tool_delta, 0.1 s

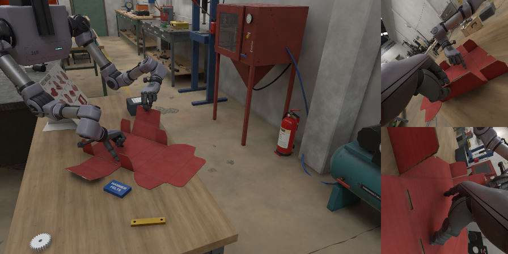R -312 652 1028, 51 86 3, 0 -4 100, 73, tips 15 -12 122, 26 107 124, 5 43 74, -11 40 66, -27 38 59. L -210 525 1232, 1 94 -34, 35 31 88, 10, tips 14 -32 124, 21 -56 125, 5 -59 126, -12 -42 57, -28 -40 52. Base. Camera 1447, 1 45 89, 100 -1 0

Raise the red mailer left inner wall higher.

R510503509498501501485t508504501i500501499m500499500r500500499l500500499 L490535488512502498521t501511501i501486501m500489500r500501505l500501503 B500500500
